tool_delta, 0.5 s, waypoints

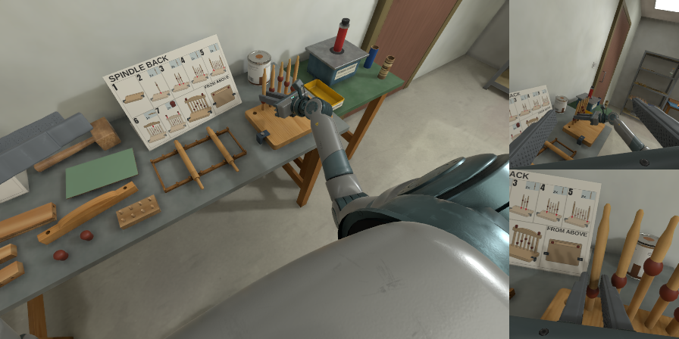R 42 604 761, -63 34 70, 75 0 67, 21. L -279 249 253, 58 7 81, 75 -44 -50, 128. Base. Camera 706, 0 83 56, 100 0 0

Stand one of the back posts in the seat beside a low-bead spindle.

R506491451505500490501 L500499500500500500500 B500500500
